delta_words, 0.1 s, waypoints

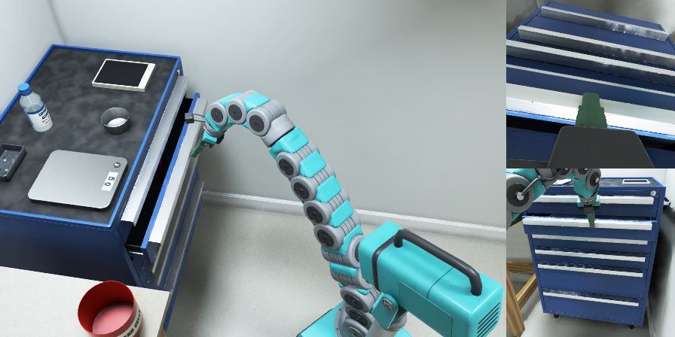R -189 1097 952, -48 87 7, -8 4 -100, 0. Camera 1926, 0 78 63, 100 0 0

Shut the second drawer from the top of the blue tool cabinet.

R left 13 away 1 tipaway 0 open 1
